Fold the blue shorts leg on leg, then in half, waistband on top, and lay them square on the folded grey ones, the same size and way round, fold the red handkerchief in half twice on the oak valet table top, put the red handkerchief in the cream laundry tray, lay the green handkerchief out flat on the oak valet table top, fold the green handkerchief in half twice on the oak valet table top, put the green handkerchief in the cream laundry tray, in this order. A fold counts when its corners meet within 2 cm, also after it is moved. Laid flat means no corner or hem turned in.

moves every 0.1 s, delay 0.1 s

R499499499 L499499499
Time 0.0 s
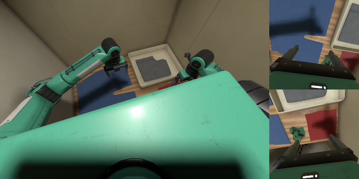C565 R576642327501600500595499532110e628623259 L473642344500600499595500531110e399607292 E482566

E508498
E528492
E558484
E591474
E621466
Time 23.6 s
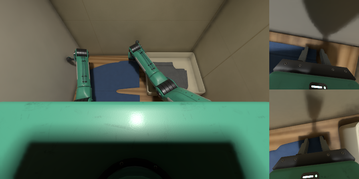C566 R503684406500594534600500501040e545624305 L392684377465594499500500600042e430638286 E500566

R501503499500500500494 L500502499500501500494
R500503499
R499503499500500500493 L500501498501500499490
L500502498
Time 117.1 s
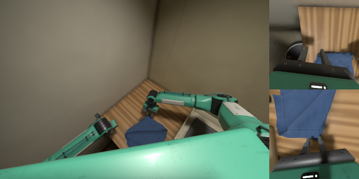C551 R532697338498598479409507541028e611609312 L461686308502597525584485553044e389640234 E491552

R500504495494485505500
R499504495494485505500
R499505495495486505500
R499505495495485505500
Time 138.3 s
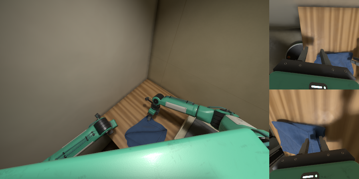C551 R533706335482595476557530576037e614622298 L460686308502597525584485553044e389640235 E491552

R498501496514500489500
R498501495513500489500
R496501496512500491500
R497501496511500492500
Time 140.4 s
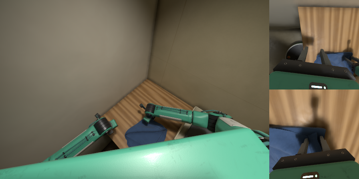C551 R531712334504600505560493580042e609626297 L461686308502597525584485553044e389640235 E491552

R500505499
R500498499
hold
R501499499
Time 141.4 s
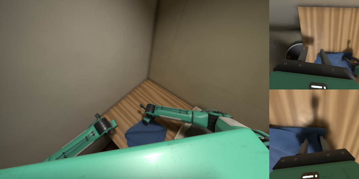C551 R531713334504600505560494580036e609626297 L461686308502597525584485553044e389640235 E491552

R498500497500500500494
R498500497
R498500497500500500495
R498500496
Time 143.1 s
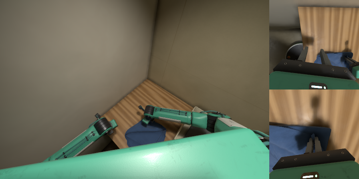C551 R529713330503600504559495580007e608627296 L461686308502597525584485553044e389640235 E491552

hold
hold
R500496498500499500500
R500491497500497500500
R500487495500495500500
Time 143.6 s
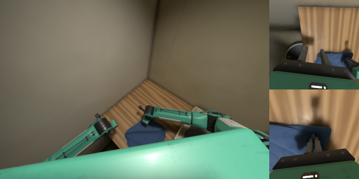C551 R529712330503600504558495581007e609626296 L461686308502597525584485553044e389640235 E491552

R501485493500492500500
R502485492500490500500
R502485490500488500500
R502488489500488500500
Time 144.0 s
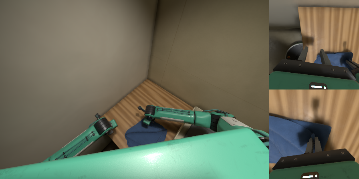C551 R529706327503600505548494588007e611624297 L461686308502597525584485553044e389640235 E491552

R501490490500490500500
R501493492500492500500
R501495493499494500500
hold
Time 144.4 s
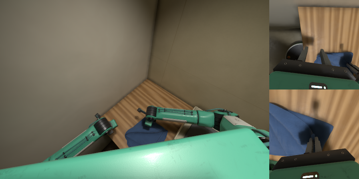C551 R530703323502600505534495594007e615622297 L461686308502597525584485553044e389640235 E491552

hold
hold
R500499499
R501497497501498500500
R501494494502496500500
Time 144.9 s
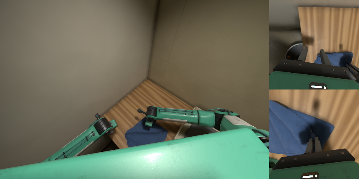C551 R530702323502600504534495594007e615621297 L461686308502597525584485553044e389640235 E491552

R501492490503493500500
R502489486503490499500
R503488484504487499500
R503488484505486499500
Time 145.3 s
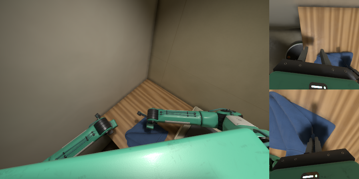C551 R531698318502600510520490598007e618619297 L461686308502597525584485553044e389640235 E491552

R502489484505486500500
R503491483505485500500
R503493484505485499500
R503495484505486499500
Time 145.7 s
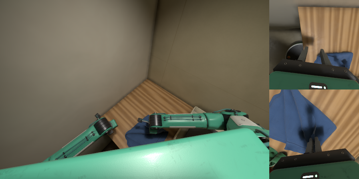C551 R532694312499598517498482598007e622617295 L460686308502597525584485553044e389640235 E491552

R503497486506487500500
R502500486507487502500
R502502487508487503500
R503503487508487503500
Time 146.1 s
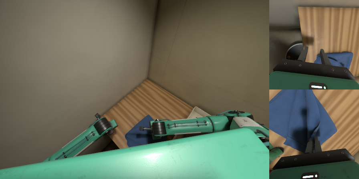C551 R533694307494597525483474595007e625616293 L461686308502597525584485553044e389640235 E491552

R503505488509488503500
R502506489509488503500
R502507488509488503500
R502507489509488503500
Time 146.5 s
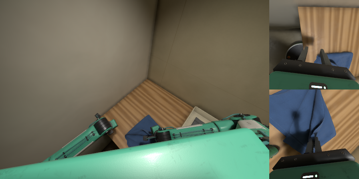C551 R534697302483592536466460585007e630615287 L460686308502597525584485553044e389640235 E491552

R503508488509488503500
R503508489509487503500
R503508488509488504500
R503508489509489506500
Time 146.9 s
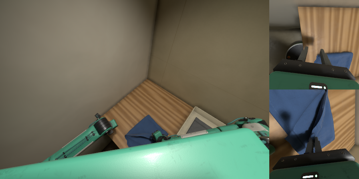C551 R535700298472585544454448572007e634614282 L460686308502597525584485553044e389640235 E491552

R502508488508489507500
R503510489508489507500
R503510489508490507500e506499490
R503509490508491506500
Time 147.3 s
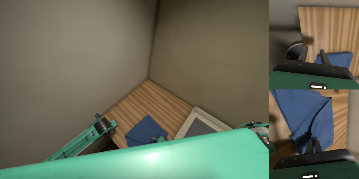C551 R536704294458577548450437559007e636613278 L460686308502597525584485553044e389640235 E491552

R502507492507493505500
R502506494505495504500
R501504495503496502500
hold
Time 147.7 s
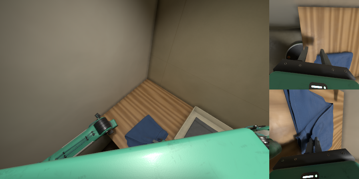C551 R537707291448570550450428548007e638613274 L460686308502597525584485553044e389640235 E491552

hold
hold
R500501497500502501500
R500502495501503502500
R500503493
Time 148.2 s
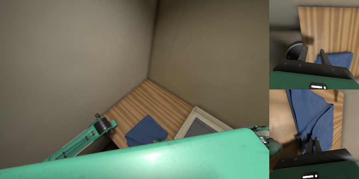C551 R537708290448569551451428548007e638613272 L460686308502597525584485553044e389640235 E491552

R500503493500501501509
R499500496500500500500
R498497500500500500512
R497495502
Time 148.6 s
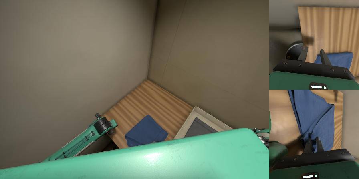C551 R537708288448568552452427548025e638614272 L460686308502597525584485553044e389640235 E491552

R498495501500500500504
R502496497
R506496493
R511494488
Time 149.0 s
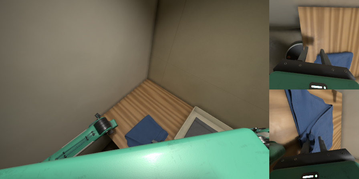C551 R537707288448568551452427549030e639613271 L460686308502597525584485553044e389640235 E491552

R514491486500500499500
R514486486496500496500
R512480488493500493500
R509477493493500492500
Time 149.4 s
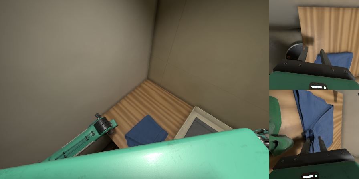C551 R542702283451572549449431551030e644607271 L460686308502597525584485553044e389640235 E491552

R507478497494500494500
R504486498496500497500
hold
hold
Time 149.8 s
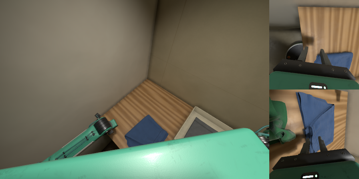C551 R545695282456579543445438556030e646602272 L460686308502597525584485553044e389640235 E491552

hold
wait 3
R499500499
hold
R499499499
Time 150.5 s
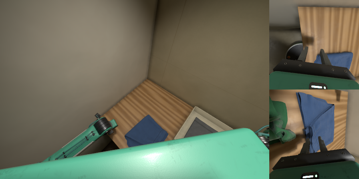C551 R545695282456579543445438556030e646602272 L460686308502597525584485553044e389640235 E491552

hold
R499499499500500499520
R495501500499500498500
R491502501498500498500
R488504501497500497500
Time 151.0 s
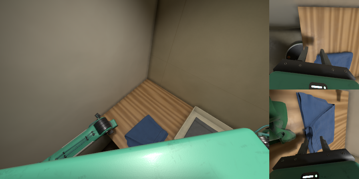C551 R544696282457580542444440557050e644604273 L460686308502597525584485553044e389640235 E491552

R486506502497501496500e486514514
R486510502496501495500e483516515
R488513502495501495500
R491514502496501495500
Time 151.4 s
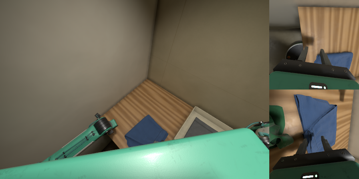C551 R539698283462584539442445560050e640608277 L460686308502597525584485553044e389640235 E491552

R494512501497501496500
R496510500
R498508500499500499500
R499504499499500499500
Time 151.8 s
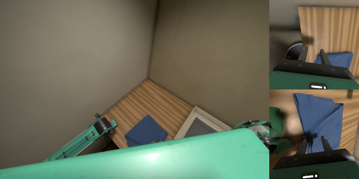C551 R536704284467587535440451563050e635613280 L460686308502597525584485553044e389640235 E491552

R500501499
hold
hold
R500501500
R500503501
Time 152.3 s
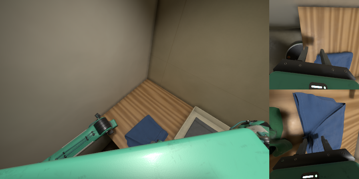C551 R536705284467588535439453564050e635614280 L460686308502597525584485553044e389640235 E491552

R500504501
R499505501500500501500
R499505500
R500505499
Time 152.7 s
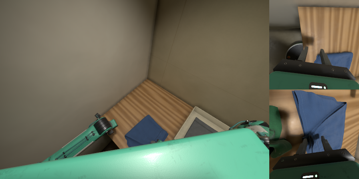C551 R536707285467588535439452564050e634614280 L460686308502597525584485553044e389640235 E491552

R500505499
R499505499
R499506499
R500506499
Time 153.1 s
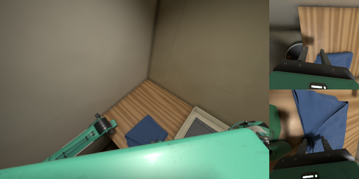C551 R536710285467588535440452564050e633615280 L460686308502597525584485553044e389640235 E491552

R500505499
R500499499
hold
hold
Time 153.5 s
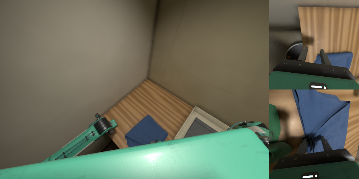C551 R536710285467588534439452564050e633616280 L460686308502597525584485553044e389640235 E491552

hold
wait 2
R499499500
R498499501501501500500
R497499502
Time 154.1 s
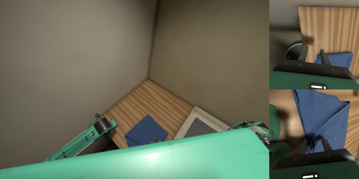C551 R536710285467588534440452564050e633616280 L460686308502597525584485553044e389640235 E491552

R497500502
R497499502
R497499502
hold
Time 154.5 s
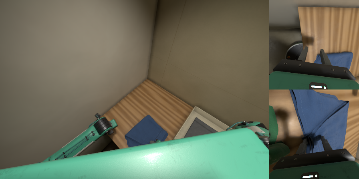C551 R535710286467588535440452564050e632616280 L460686308502597525584485553044e389640235 E491552

hold
hold
R500495498
R501490497500499500500
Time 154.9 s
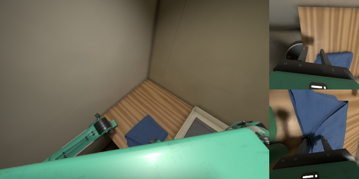C551 R535710286467588535440452564050e632616280 L460686308502597525584485553044e389640235 E491552

R501485498
R500482499
R498480500
R496480501
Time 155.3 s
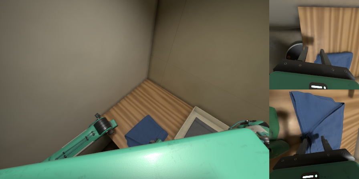C551 R535704286467588535439452563050e635613281 L460686308502597525584485553044e389640235 E491552

R492482505
R489487509
R486497512
R487506512
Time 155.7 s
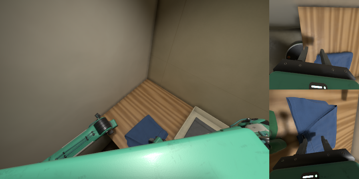C551 R531697289467588535440452563050e633613284 L460686308502597525584485553044e389640235 E491552

R492513506
R499516499
R504515494
R506512493e500501499
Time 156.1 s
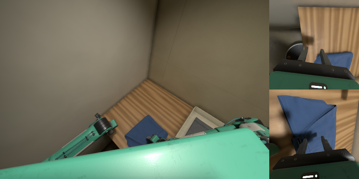C551 R529702291467588535440452563050e631616284 L461686308502597525584485553044e389640235 E491552

R507508493
R506505495
R504502496
hold
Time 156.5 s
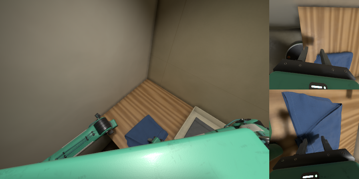C551 R532707289467588535440452563050e631616283 L460686308502597525584485553044e389640235 E491552

hold
hold
R500501499
R501503498
R502504497
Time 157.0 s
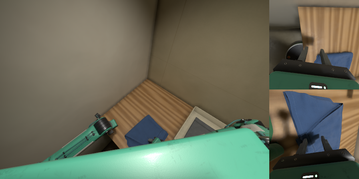C551 R532707288467588535440452563050e631616282 L460686308502597525584485553044e389640235 E491552

R502504497
R501505498
R501505498
R501505498
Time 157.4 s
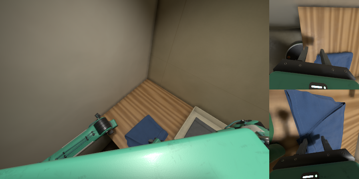C551 R533709288467588535440452563050e631617282 L460686308502597525584485553044e389640235 E491552

R500499499
hold
hold
hold
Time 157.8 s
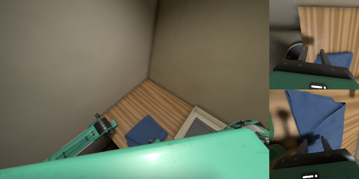C551 R533709288467588535439452563050e631617282 L460686308502597525584485553044e389640235 E491552

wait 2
R501500498
R502500497499501499500
R503500497
R503499497500500500500
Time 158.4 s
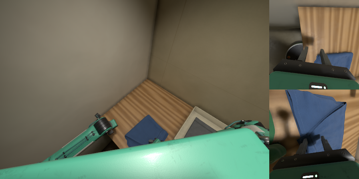C551 R533709287468588534440453564050e632617282 L460686308502597525584485553044e389640235 E491552

R502498497
R501496498
R501491498
R501486499
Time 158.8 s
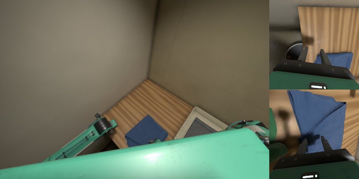C551 R534708287467588535440452564050e632616281 L460686308502597525584485553044e389640235 E491552

R499483500
R498480501
R497481501
R497485501
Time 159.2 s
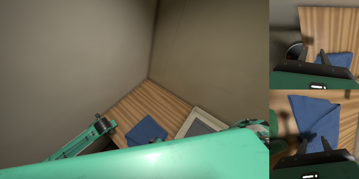C551 R534700287467588535440452564050e634613282 L460686308502597525584485553044e389640235 E491552

R498491500
hold
hold
hold
R492498503499501500500 L506498509500500499500
